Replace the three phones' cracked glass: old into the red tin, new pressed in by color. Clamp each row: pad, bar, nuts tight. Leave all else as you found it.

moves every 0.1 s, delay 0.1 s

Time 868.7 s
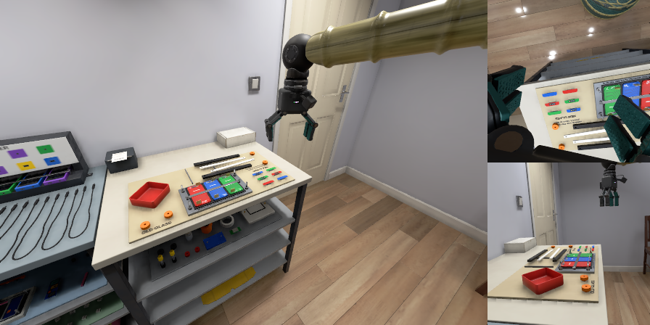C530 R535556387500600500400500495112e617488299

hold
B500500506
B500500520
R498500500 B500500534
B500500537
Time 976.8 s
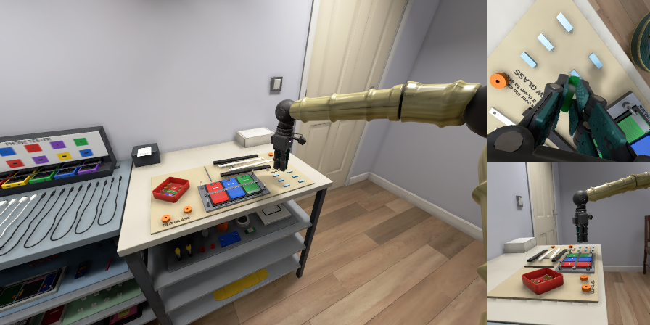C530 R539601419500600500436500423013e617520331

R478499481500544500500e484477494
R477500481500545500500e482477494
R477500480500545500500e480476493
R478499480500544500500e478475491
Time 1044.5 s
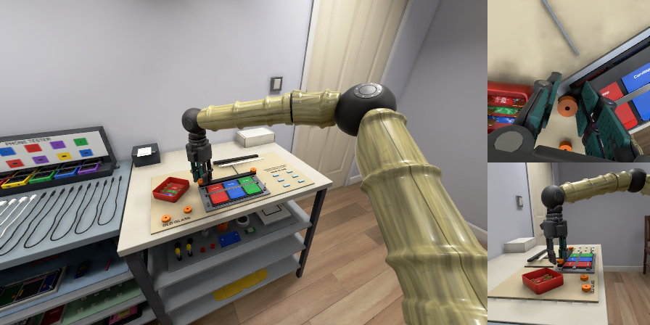C530 R457604402500600500589500455033e565527353

R490500482e496495498
R492500484e497496498
R494499486500500500500e498498499
R496499492
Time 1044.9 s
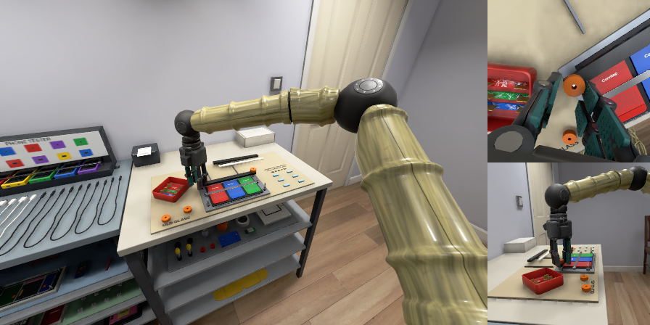C530 R454604395500600501589500455032e564524352

hold
hold
hold
R503500500
R507500501
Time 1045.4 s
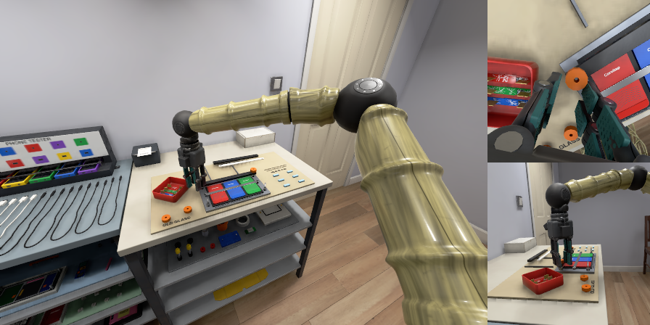C530 R453604393500600501589500455032e564524352

R509499508
R509499515
R510499518
R511499518
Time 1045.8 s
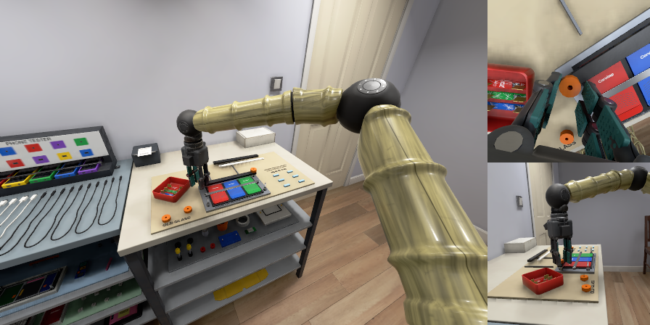C530 R457604396500600501589500455032e566524352

R508499516
R506499513
R500500507e499504502
R494500501e495503502
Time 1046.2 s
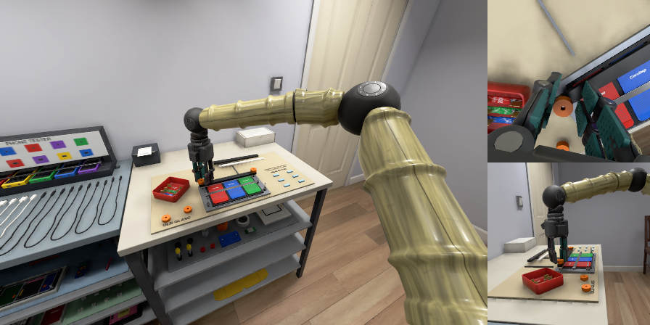C530 R460604403500600500589500455032e567526353

R490500492e494499500
R490499485e495496499
R490499482
R489499482
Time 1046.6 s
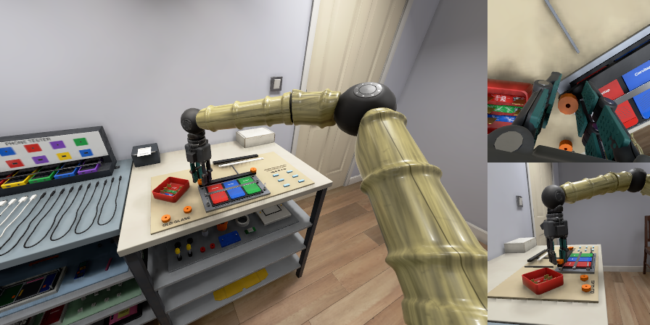C530 R457604401500600501589500455033e565526353

R491500483
R494500486
R499500492
R506500499
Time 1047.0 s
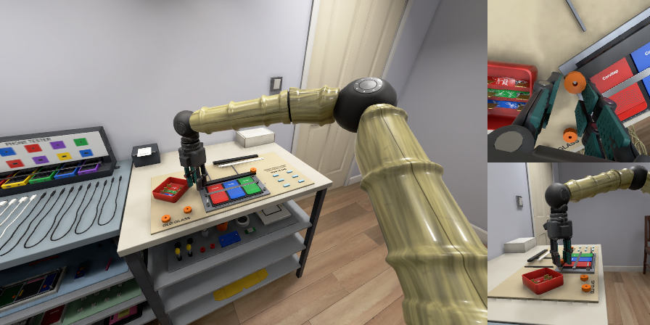C530 R454604394500600501589500455032e564524352

R510499508
R509499515e506506502
R510500518e505508503
R511500518e504506503
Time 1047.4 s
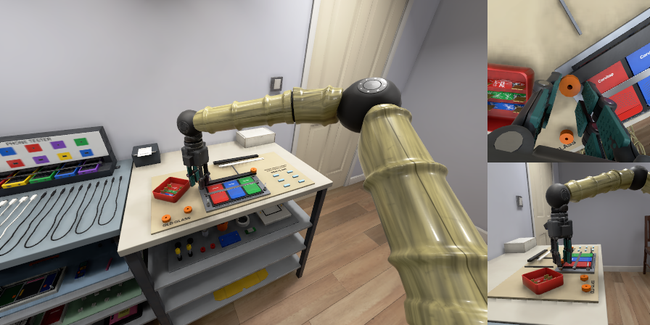C530 R457604396500600501589501455032e566524352

R508499516
R506499513
R500499507
R493500501
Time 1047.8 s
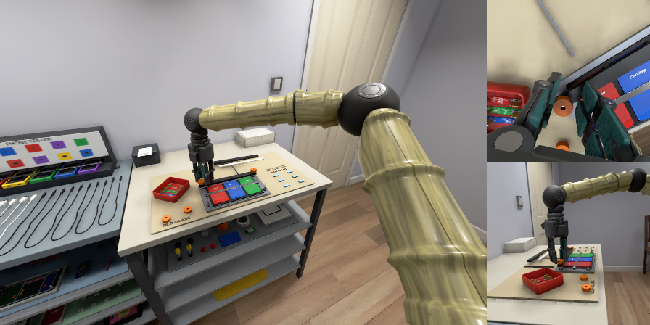C530 R460604403500600500589500455032e567527353

R490500492
R491500485
R490500481e497498499
R489500481
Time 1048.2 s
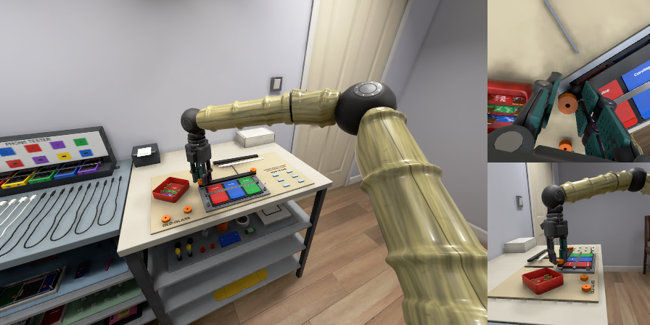C530 R457604401500600501589500455032e565525353

R492500484
R494499487
R499500493
R506500499
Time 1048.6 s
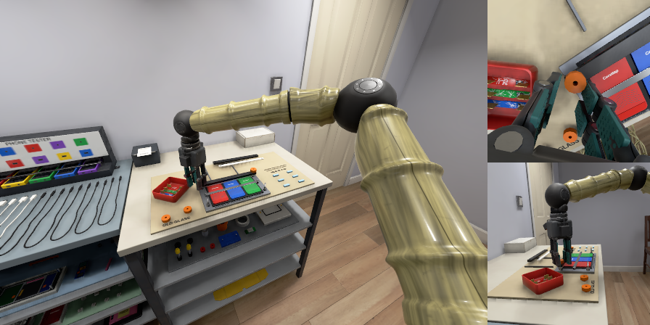C530 R454604394500600501589500455032e564524352

R510500508
R510499514
R510500518
R510500518e504507503
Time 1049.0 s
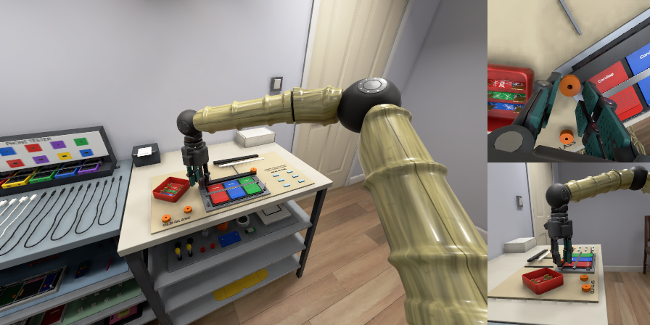C530 R457604396500600501589501455032e566524352

R508500516
R506500513
R500499508
R493499501
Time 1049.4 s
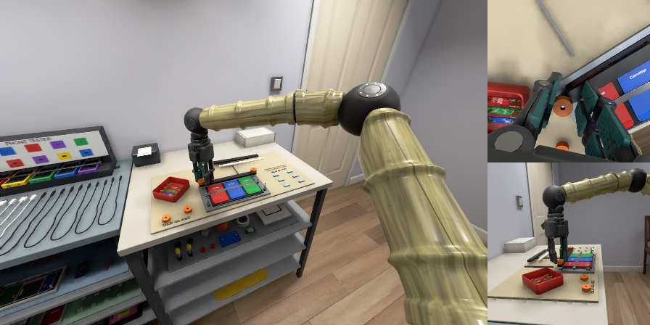C530 R460604403500600500589500455032e567526353

R490500491
R491500484
R494499486
R498499492500498500505
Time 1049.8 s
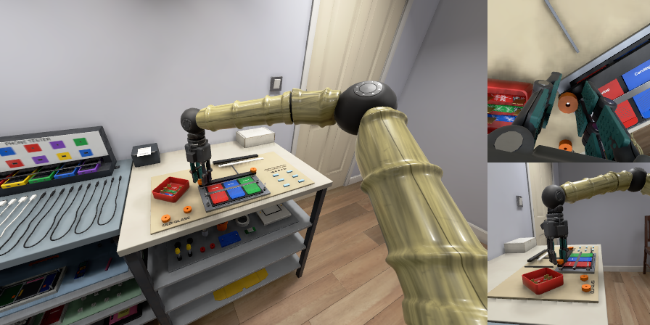C530 R457604401500600501589500455032e565525353

R501500497500490500500e505506503
R501500499500479500500
R500500501500467500500
R500500500500457500500e505516507
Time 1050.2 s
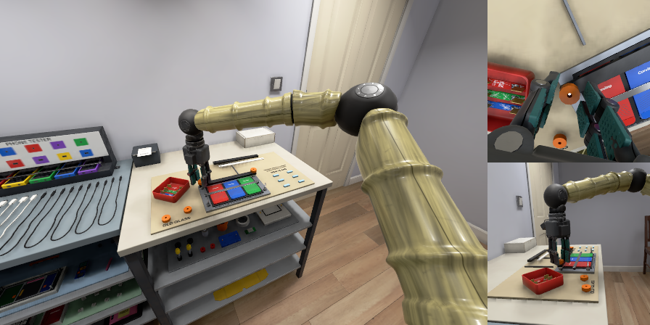C530 R457604398500600501595500470037e566527353

R500500500499453500500
R501501500499453500500e504517507
R500500499500462500500
R499500500501473500500
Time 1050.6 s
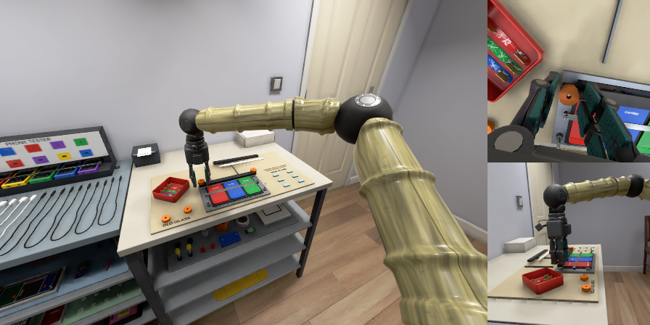C530 R457604399500600500593500536037e568534356

R500500500500485500500e501506502
hold
hold
hold
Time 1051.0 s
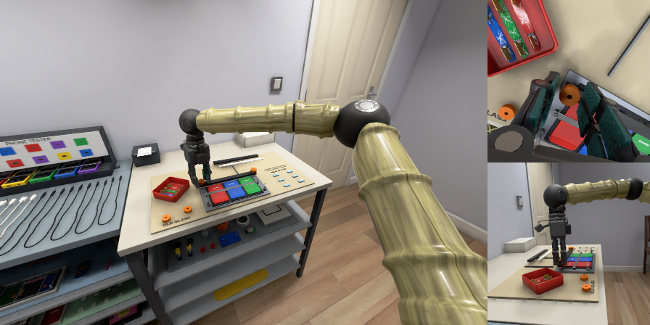C530 R457604399500600500581500559037e569536357

R505499493500500500495
R510500488
R511499491
R506500497
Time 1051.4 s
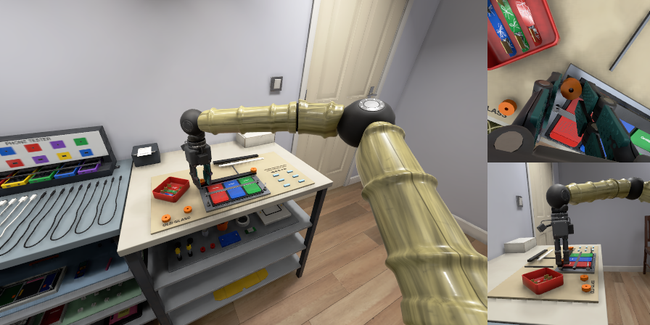C530 R459604396500600500581500559032e572535356

R498501506
R492501513e489505504
R489500517e485506505
R488500517e484505504
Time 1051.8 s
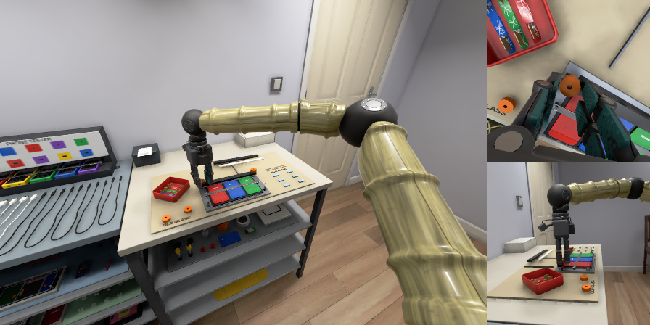C530 R459604398500600500581500559033e571536357

R489500514501501500500e485503503
R491500511e488502502
R493500503
R496500495
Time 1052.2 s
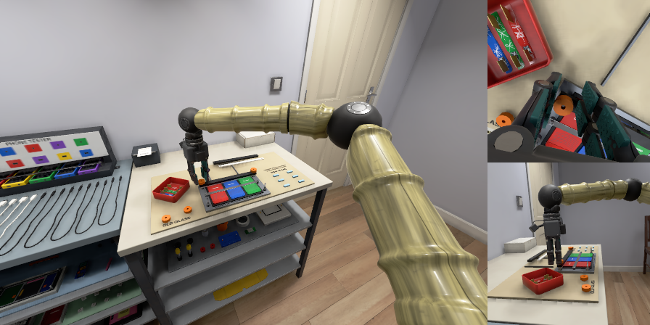C530 R454604404500600500581500558032e565537358

R503500488
R509500484
R511499483
R511499483e515498497
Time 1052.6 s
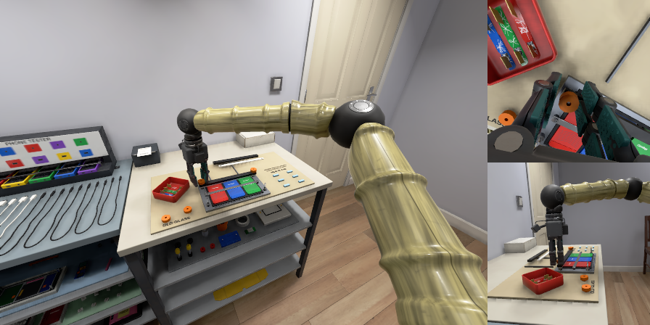C530 R455604400500600501581500558033e567536357

R510499485e514500498
R508499489
R501500500
R495500510
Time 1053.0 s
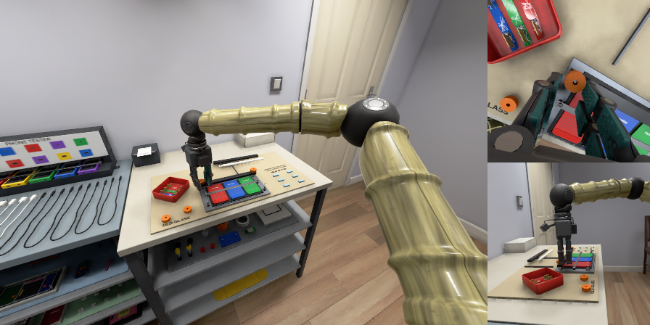C530 R460604394500600501581500558033e573535356

R493500513
R493500510
R496500505
hold
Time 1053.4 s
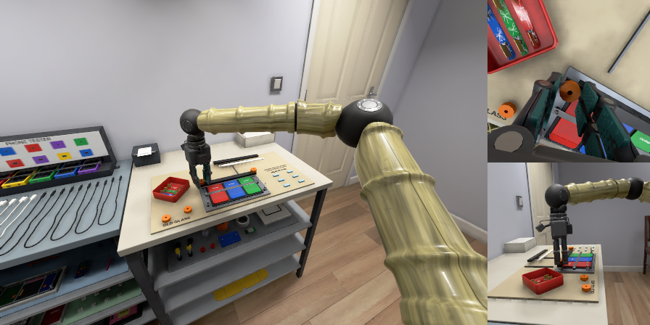C530 R457604398500600500581500558032e569535357

hold
R500499500
R499499500500502500486
R499500500500511500500
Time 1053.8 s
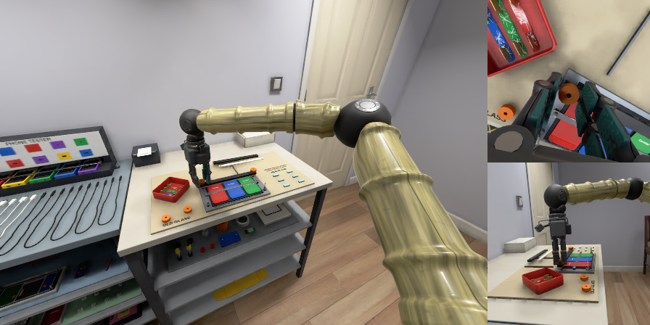C530 R457604399500600500581500558032e569536357

R500500500500523500500e498495498
R500500500500537500500
R500500500500547500500e496486495
R500500500500552500500
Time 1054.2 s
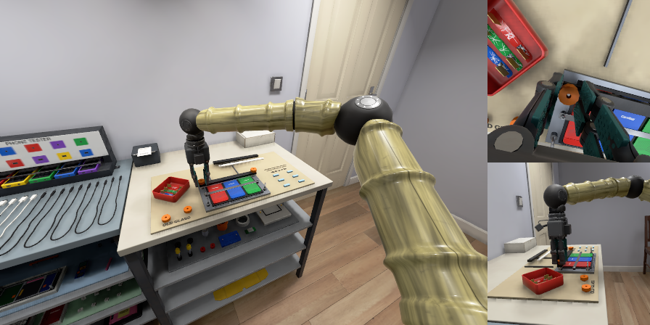C530 R457604399500600500596500528024e568532356

R500500500500553500500e494482492
R500500500500553499491
R500500500500553500500e492481491
R500500500500553500500
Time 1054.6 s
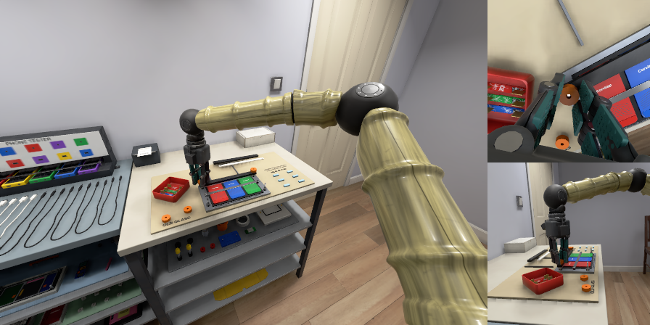C530 R457604399500600500587501452023e565525352

R500500500500553500500e490480490
R500500500500553499500
R500500500500553499500e487479488
R500500500500553499500
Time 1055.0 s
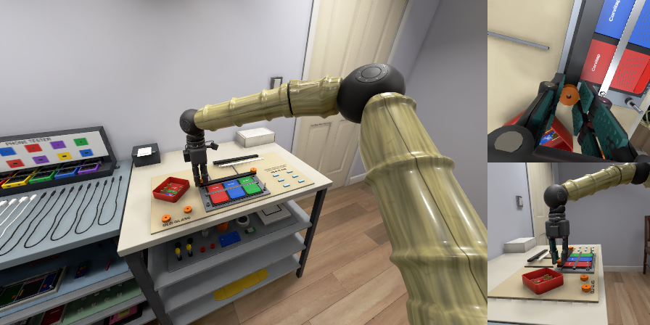C530 R457604399499600501526501403023e561516348

R500500500500553499500e485479487
R500500500500554500500
R501500500500554500500e482478484
R501500500500553499500
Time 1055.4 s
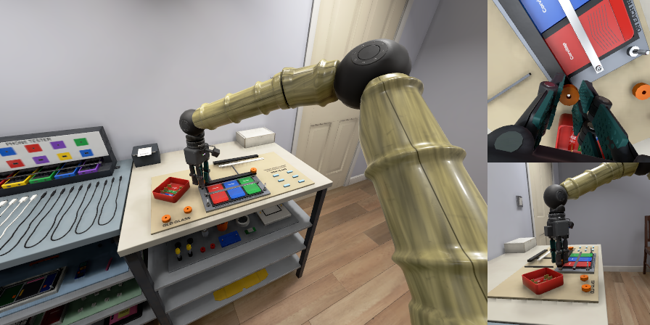C530 R457604399499600501449500414023e555507342

R500500500500553499500e479480483
R500500499500554499500
R500500500500554499500
R501500500500553499500e474482480
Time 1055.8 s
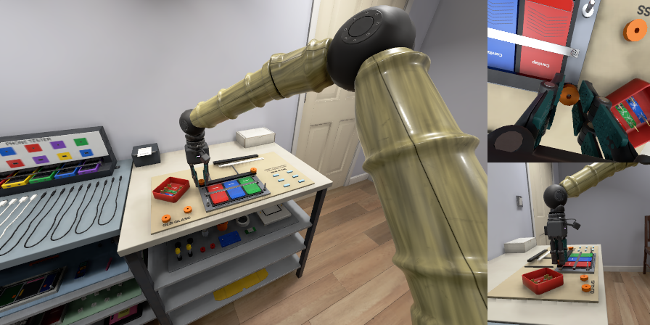C530 R457604399499600501403500478023e546498335

R501500500500553499500
R501500500500553499500
R500500500501552499500e469486479
R500500500501540499500
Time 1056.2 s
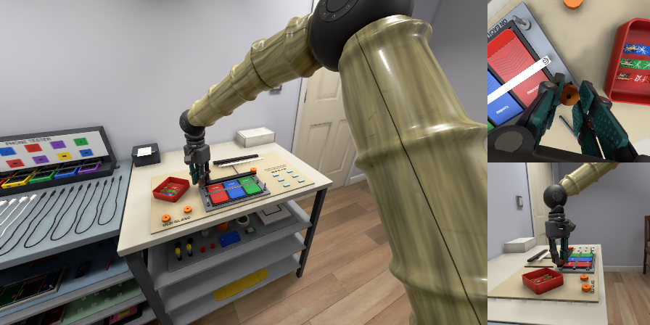C530 R457604399499600500415500553024e534491326

R501500500500526500500
R501500500500521500500
R500500500500493500500
hold
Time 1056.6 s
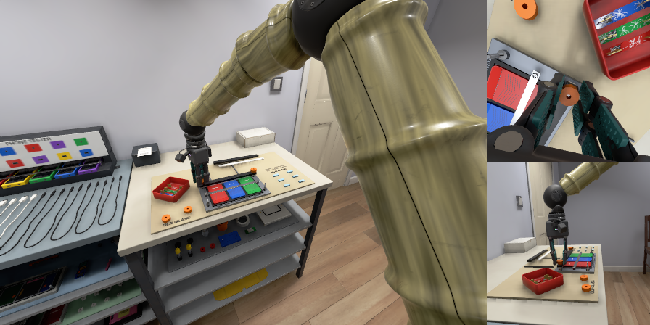C530 R457604399500600500447499585024e527488321

hold
hold
hold
hold
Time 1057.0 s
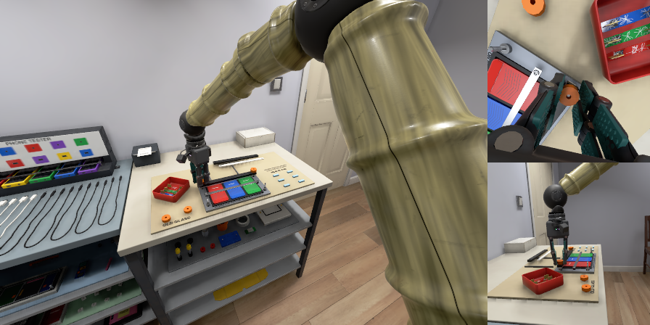C530 R457604399500600501436499577023e529488322

hold
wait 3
R500500500500500500511
hold
hold
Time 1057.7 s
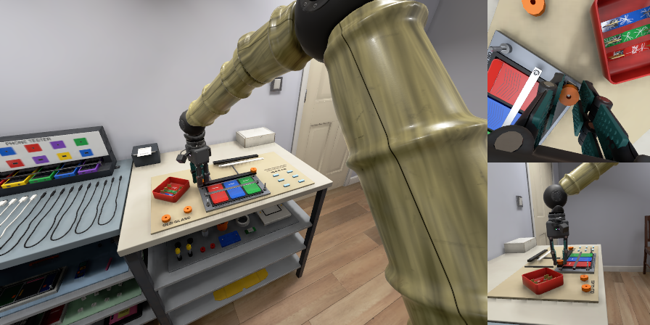C530 R457604399500600500436499577031e529488322

hold
hold
R500495500
R501489500500499500506
R511486504500493500500e516497501
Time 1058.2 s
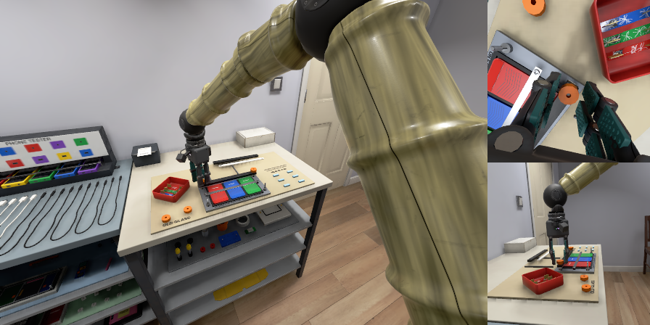C530 R457603399500600500436500577034e529488322

R524487510501484500500e530499506
R538492517500476500500e542504512
R548496520500470500500e551509516
R552499522500467500500e555512516
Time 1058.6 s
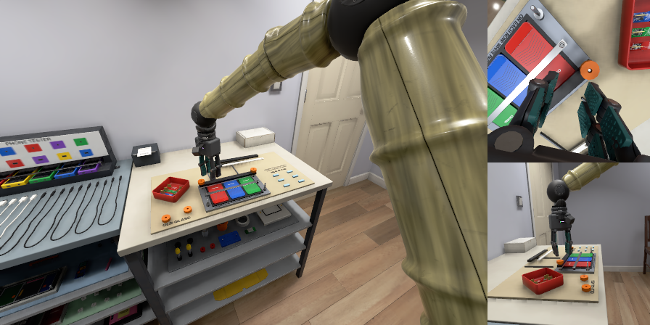C530 R469598404500600501418499557040e541488324

R553500522500466499500e554514515
R553500522500466499500e552516513
R552500522500466500500e550517510
R549500521501469500500e546518508
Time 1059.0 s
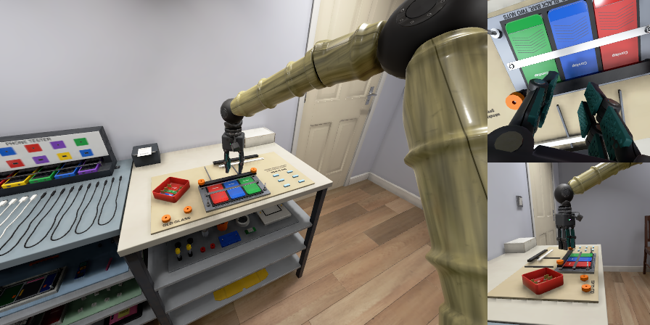C530 R493598414500600501400500509040e565494331

R543500518501472499500e539517506
R531506513500480499500
R518513507500488499500
R508514503500494500500
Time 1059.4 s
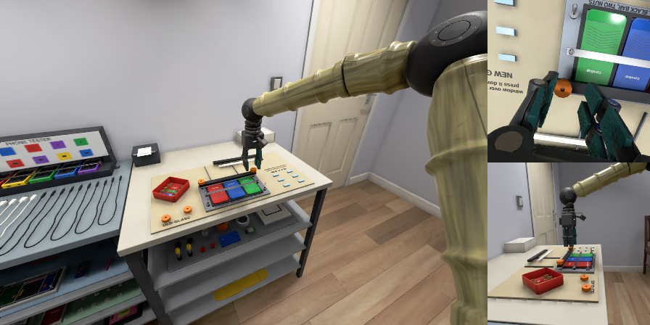C530 R509600421500600501404500473040e582501334

R502511501
R500506500
hold
hold
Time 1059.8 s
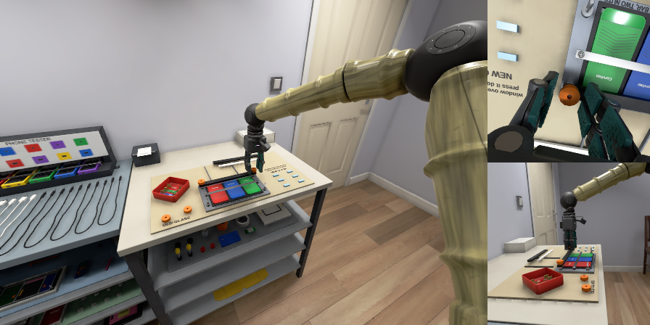C530 R511604421499600501405500469040e584504335

hold
hold
R500500500500510499477
R500500500500521499500
R499500500500533500500e486490495
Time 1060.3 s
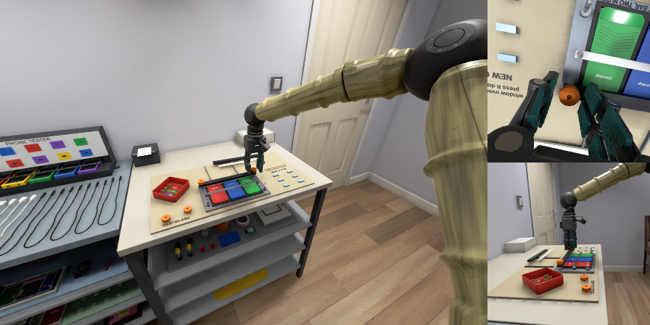C530 R511604421500600501403500475039e582503335

R500500500500542500500
R500500500500546500500
R500500500500545500500e477485492
R500500500500535500490
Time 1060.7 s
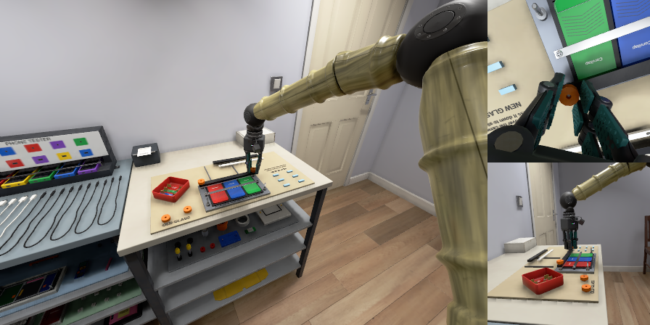C530 R510604421500600501405500531024e574497332

R500500500500524500500
R500500500500491500500
hold
hold
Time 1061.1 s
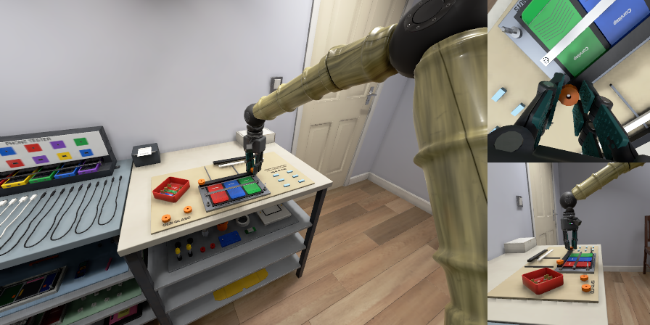C530 R511604421500600501415500553025e571495331

hold
hold
hold
hold
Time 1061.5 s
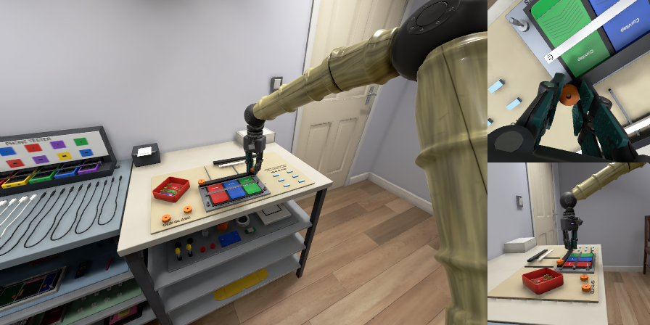C530 R510604421500600500412500548023e571495331

hold
hold
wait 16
R500500500500500500511
hold
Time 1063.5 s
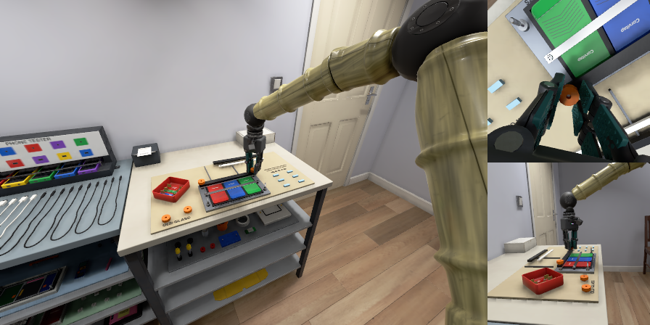C530 R511604421500600500412500548023e571495331

hold
hold
R500499500
R500493501500499500500
R499487503500495500486
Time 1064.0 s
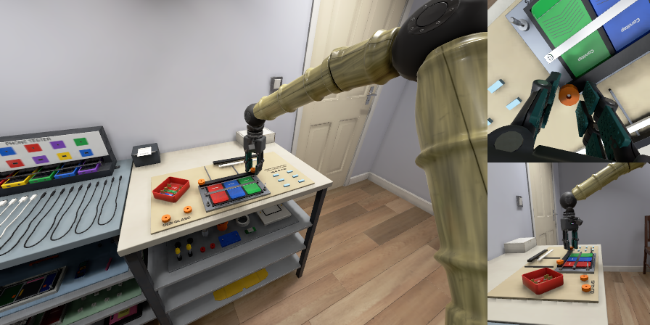C530 R511604421500600500412500548035e571495331

R496485508500482500500e508507505
R494488514500470500500e511516512
R493495519500461500500e510523518
R492498522500457501500e509526520
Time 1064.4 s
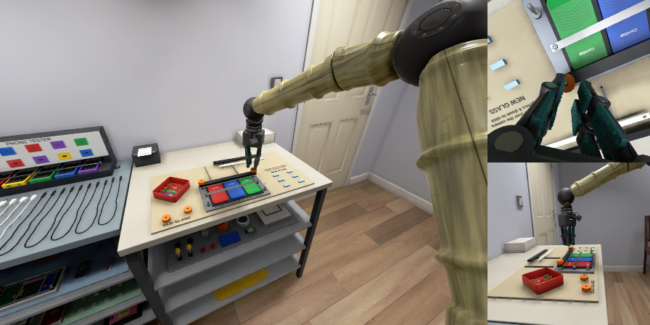C530 R509599425500600500403500524021e574498333

R491500522500455501500e506527520
R491501522501455501500e503528520
R491500522501455501500e501527518
R492499522501455501500e498526517
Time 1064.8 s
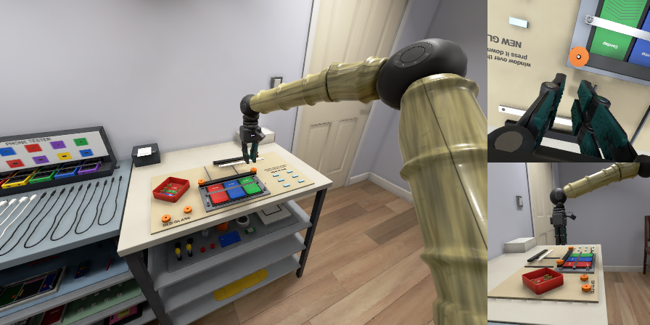C530 R506598434499600500409499459021e577510342

R492500522501454501500e496526517
R492501522501454501500e494526516
R491501522501455501500e491525515
R491500521501455501500e489524514
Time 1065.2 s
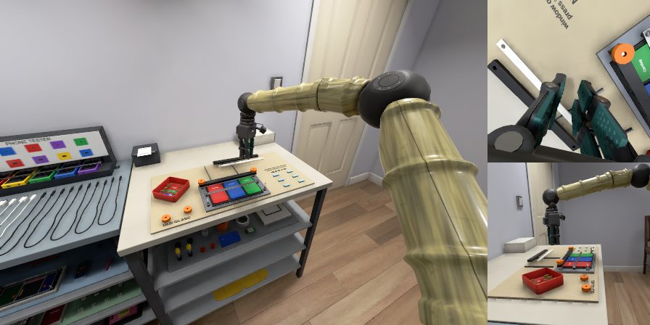C530 R503598444498600499456498410021e575522349

R492502520502458501500e488522513
R493505518502462501500e488521512
R494511514501469500500e490519509
R495516510501478500500e493516508
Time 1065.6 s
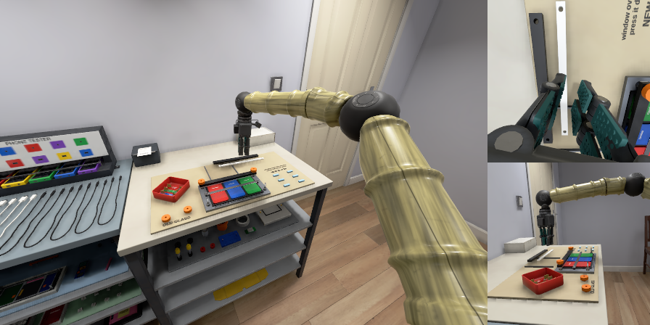C530 R499599453497600499518500402021e569532355

R497516505501488500500
R499511502
hold
R500501499
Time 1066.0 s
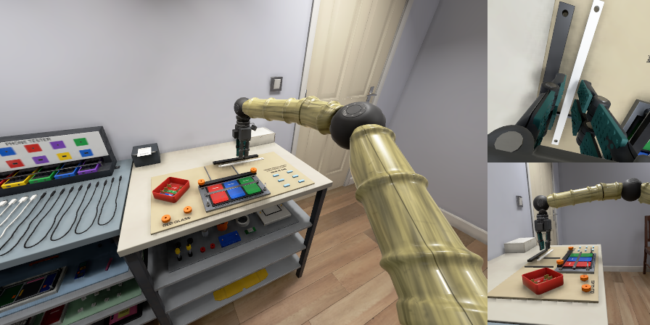C530 R498606456497600499538500408021e567538358

hold
hold
hold
R500507498500499501500
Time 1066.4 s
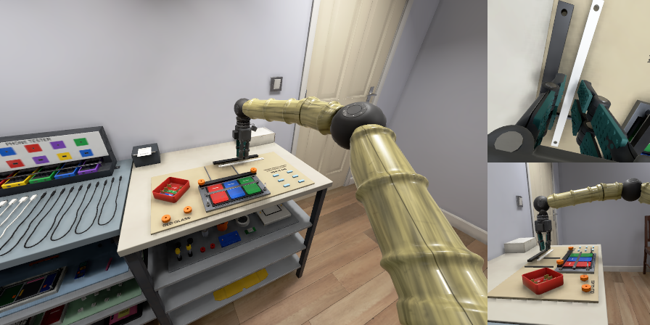C530 R498606456497600499538500407021e568537358

R501514496499498501500
R501516497499498500500
R500513498
R499506499
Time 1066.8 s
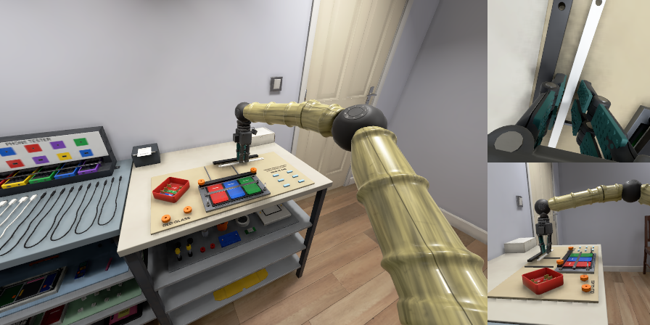C530 R498611455497600498540500408021e569539358

R500502500
R500500500
R500500499500500500490
hold
